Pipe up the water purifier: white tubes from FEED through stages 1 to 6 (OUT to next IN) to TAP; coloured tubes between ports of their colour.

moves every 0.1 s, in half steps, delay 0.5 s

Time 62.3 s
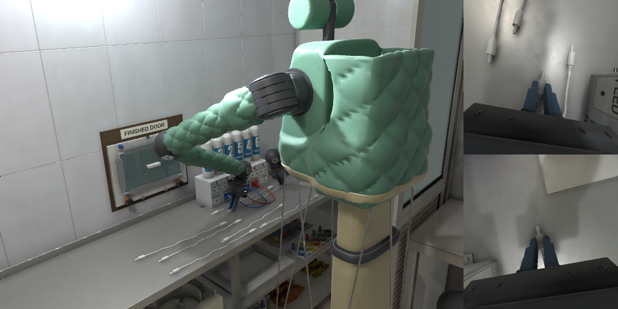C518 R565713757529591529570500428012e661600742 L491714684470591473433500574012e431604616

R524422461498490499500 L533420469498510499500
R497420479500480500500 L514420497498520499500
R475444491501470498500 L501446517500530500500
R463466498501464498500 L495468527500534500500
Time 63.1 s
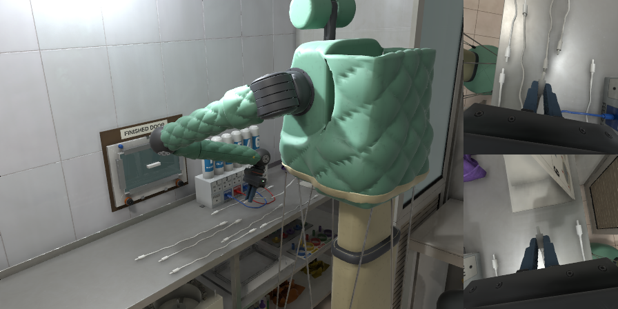C518 R582691736526591531577500436012e680588739 L511691666467592476441500581012e428598617

R444494507500460500500 L480494544502538501500
R443496509500460500500 L478496543500540500500
R441496508502460501500e463498514 L477496545500538500500
R443496509500460500500e464494516 L477498545500538500500
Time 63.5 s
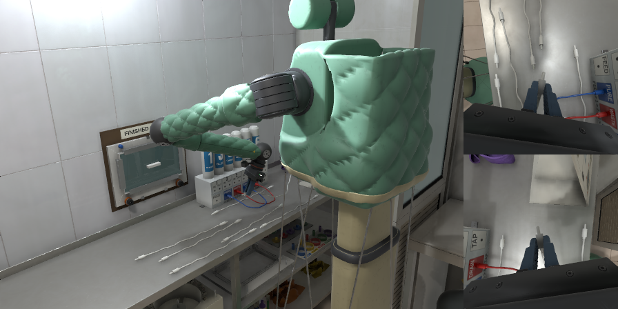C518 R573687737517591537591500460012e677587741 L509687674462591486465500594012e429590623

R443496509499460502500e465494514 L478496543500540500500e502466515
R444496507499460502500 L481496542501540498500e501468513
R445496506502460501500 L481494542503538499500e503472511
R445494506502460501500 L482496541502538501500
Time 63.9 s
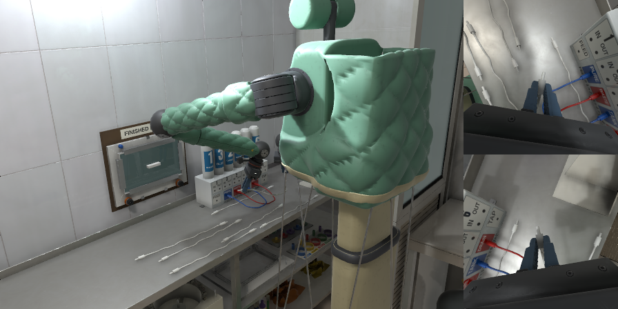C518 R562686739506591540599499488012e671587743 L505687683459591497493500600012e429583626

R446496504500462500500 L482494541500538500500
R447494502500460500500 L485494540500540500500
R451492500500460500500 L488492538500540500500
R454492497500460500500 L492492535500540500500
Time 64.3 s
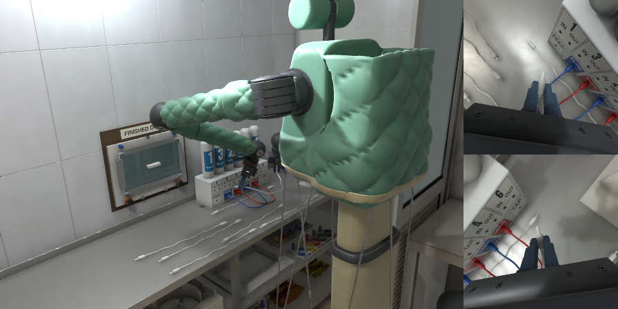C518 R550686741493591540599500516012e665585746 L500687693460591508520500598012e429576628

R458490495500460500500 L495492530501538498500
R463500496500464500500 L496500528501534498500
R468526499500474500500 L495524527502526501500
R474544500500484500500 L496544521500516500500
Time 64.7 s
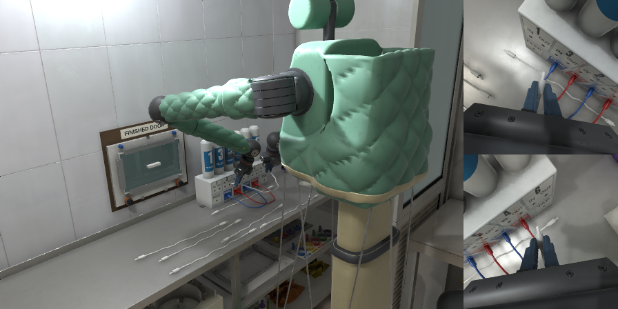C518 R539686743482591537590500544012e660583748 L497686702464591519547500588012e428570629

R483542501500492500500 L497544512
R491530499 L497530505
L498512499502500501500
hold
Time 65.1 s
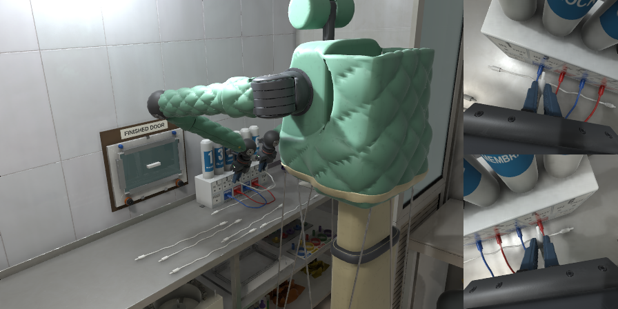C518 R530686743473591531575500566012e656583749 L496686709470591528568500573012e428567630

hold
hold
R499498497 L499498497
L498498499
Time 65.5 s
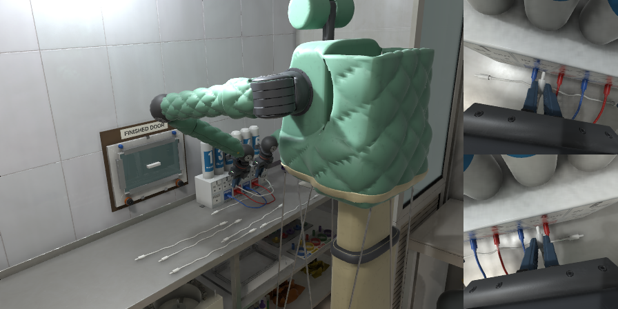C518 R527695744472591529571500570012e653586749 L495695712472591529571500570012e430572631

R493498503 L493498503
R487498509 L487496509
R483496515 L483496513
R482494517e475498506 L481496516
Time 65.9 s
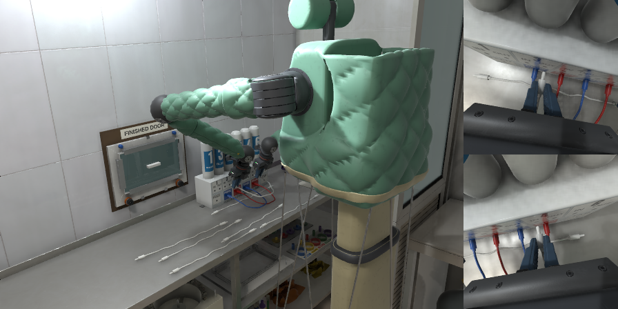C518 R527694743472591529571500570012e653586749 L495694712471591530571500570012e430572631

R481492519502500504500e475496506 L479494515502500501500
R478492524506500506500e479500503 L475494517504500505500
R477490526507500507500 L474492519506500506500
R474490531 L470492521507500507500
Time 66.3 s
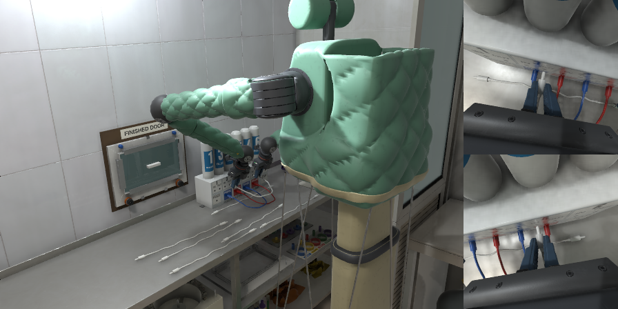C518 R525695745472591529571500570012e651586749 L493695713471591529571500570012e430571631

R474490531509502508500 L469492523
R479492527 L472492523
R487492518507502504500 L480492513506498506500
R494492510503502502500 L488494509502498504500
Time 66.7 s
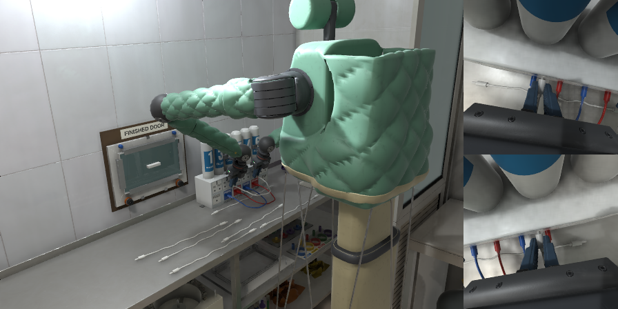C518 R524695747471592528571500570012e649585750 L491694715472591529572500569012e430571631

R498494503503500502500 L494496501
R502494497504500500500 L498496496502498501500
L499496494
R500494496502500501500 L498496496500498500500
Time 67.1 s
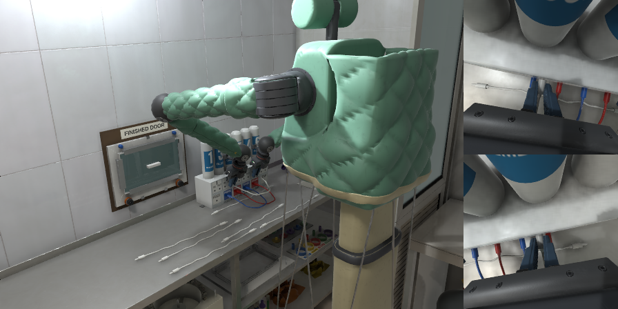C518 R523695748471591529571501570012e648586750 L491694716472591530572500569012e430571631

L498496496
hold
R500496496502500501512 L498496496500500500511
hold
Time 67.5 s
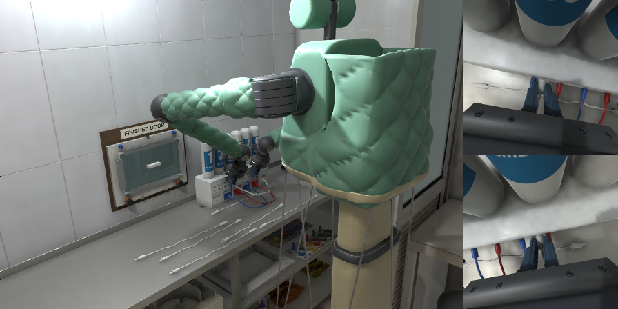C518 R523695748472591529571500570012e649585750 L491695716472591530572500570012e430571631

hold
R501496498500500500500
R501494498 L502496497
R502486497 L503486495e506496509
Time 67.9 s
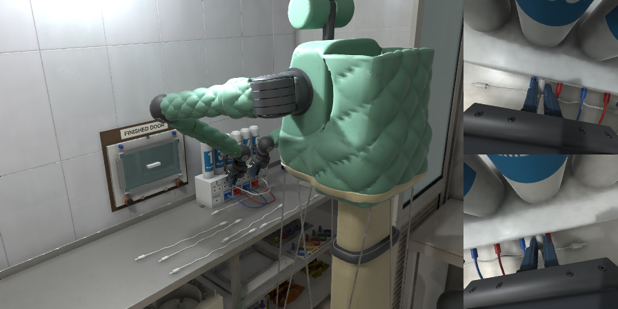C518 R523695748471591529571500570012e649585750 L491695716472591530572500570012e430571630

R506476494 L501476491e503488507
R517470499 L493470477
R527476505 L482478461
R534504514 L461506445
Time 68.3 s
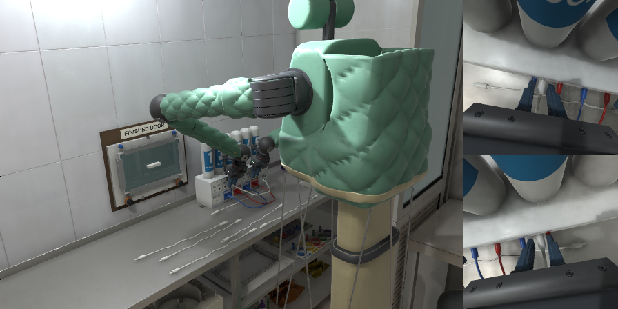C518 R523694747471591530571500570024e649585750 L491694716472591530572500570023e430571630

R537536523 L447536434
R538552526 L437552428
R539554529 L436552429
R539558529 L434554428e467544432
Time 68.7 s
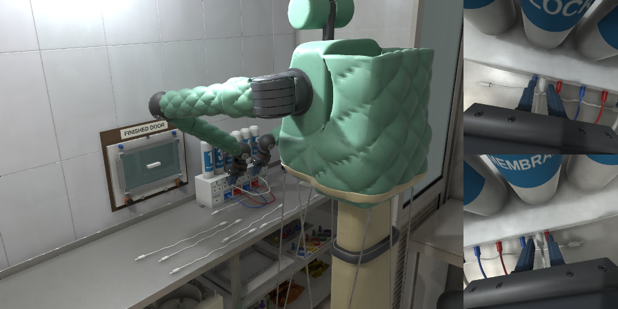C518 R525690748471591529571500570024e654583750 L490690713471591530572500570023e427566628

R539554529 L441556432e468556423
R530560524 L455560448e482560442
R517558515500500500500 L471562468500500500500
R507550507 L485552486
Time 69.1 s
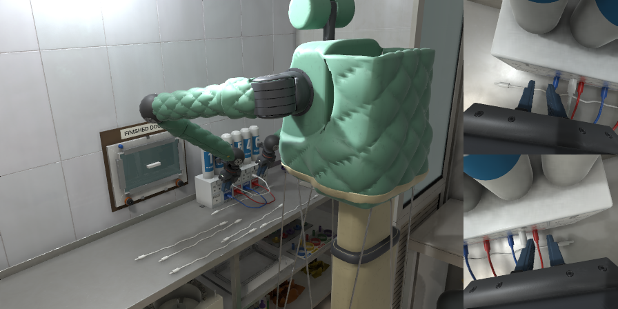C518 R533697752471591529571500570024e659585748 L479697700472591530572500570023e419571616

R503534502 L496534495
R507514493 L507514493
R515502479e494502501 L516502482
R527496468 L526498469
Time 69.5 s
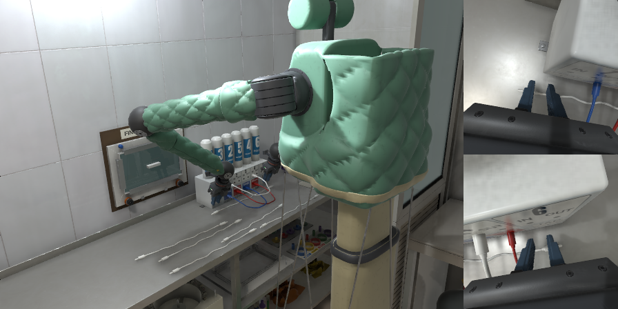C518 R540710758471591529571500570024e660589746 L469710688472591530572500570023e414581603

R533494462 L533496462
R532496464 L531498465
R524496473 L524496473
R510488487 L510488487
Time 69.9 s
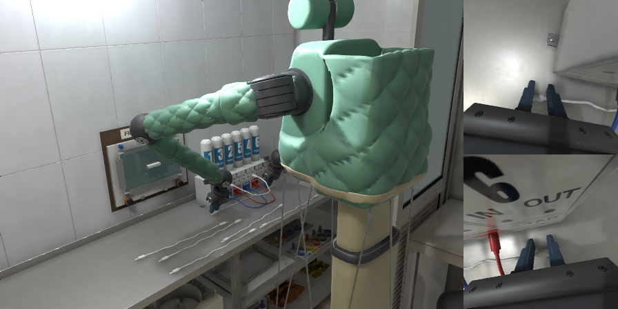C518 R541717759471591529571500570024e660591746 L468717687472591529572500570023e415585603

R501478498498502499500 L498478499500498500500
R495468504500510500500 L492468505500490500500
R496464502500520500500 L494466501500480500500e501486510
R498472499500528500500 L499474497500472500500
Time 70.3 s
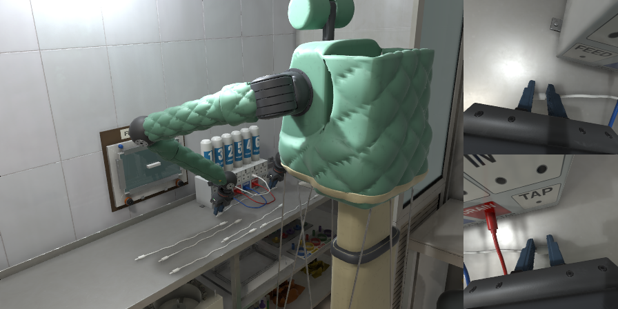C518 R547716752471591529571500570024e665591744 L474716680472591530572500570023e415587601

R501484498500534500500 L500486496500466500500
R503492495501536498500 L501492494500462500500
R502492497501538498500 L501494494500462500500
R502492497500538500500 L501492494500462500500
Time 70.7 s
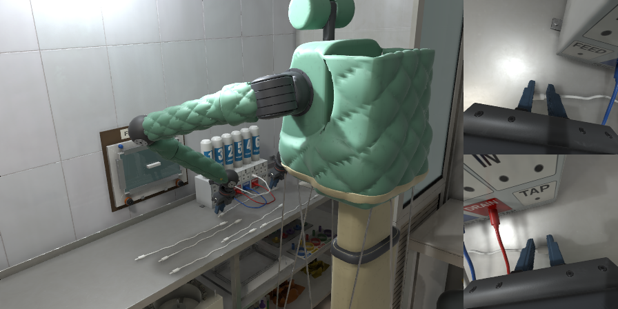C518 R548712752473591530575500566024e667589744 L474712680470591528568500573023e414584601

R505492496500538500500 L500494493500462500500
R506494494500536500500 L503494492500462500500
R504492493502536501500e473516502 L503492492500462500500
R504492493503538499500 L503492492500462500500
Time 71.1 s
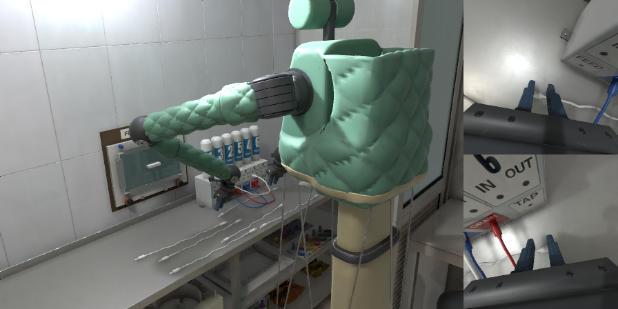C518 R548709752481591536588500547024e665592744 L474709680464591520548500588023e415588601

R506492494501538498500 L503494492500464500500
R506492494500538500500 L503494492500462500500
R504492493500536500500 L503492492500462500500
R504492493500536500500 L505492492500462500500
